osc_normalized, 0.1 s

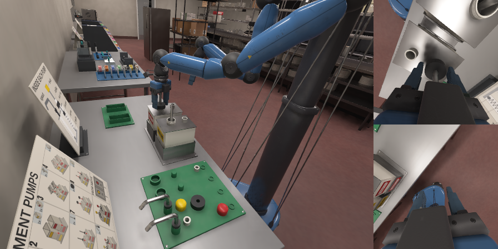R 373 -340 224, 15 -6 -99, -35 -94 1, 54. L 567 -101 178, 0 0 -100, 76 64 0, 61. Base. Camera 591 757 589, -17 -84 -52, -99 14 9

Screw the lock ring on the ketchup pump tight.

[0.000, 0.000, 0.000, 0.000, 0.000, 0.000, -0.14, 0.000, 0.000, 0.000, 0.000, 0.000, 0.000, -0.29, 0.000, 0.000, 0.000]
